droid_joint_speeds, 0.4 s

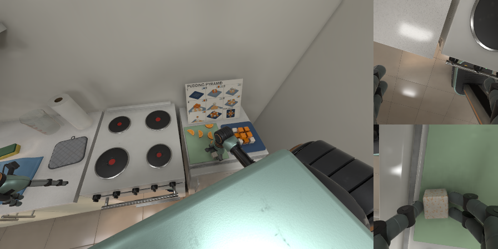R joints -16 20 109 19 -92 8, 334 -322 40, 0 0 -100, 100 -3 0, 32, tips 0 -25 146, 12 24 146, -12 24 147. L joints 4 59 107 61 -102 105, 419 458 244, 0 0 -100, 0 -100 0, 126, tips 0 75 145, 12 -74 147, -12 -74 147. Torso joints 888. Base. Head -24 54. Camera 119 -29 791, 54 -24 -81, -41 -91 0

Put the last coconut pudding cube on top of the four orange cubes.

[0.00, 0.01, 0.03, 0.01, -0.02, 0.01, 0.89, 0.000, 0.007, -0.002, 0.000, -0.004, -0.002, 0.000, -0.006, -0.002, 0.00, 0.00, 0.00, 0.00, 0.00, 0.00, 0.00, 0.000, 0.000, 0.000, 0.000, 0.000, 0.000, 0.000, 0.000, 0.000, 0.000, 0.000, 0.000, 0.000, 0.00, 0.00]
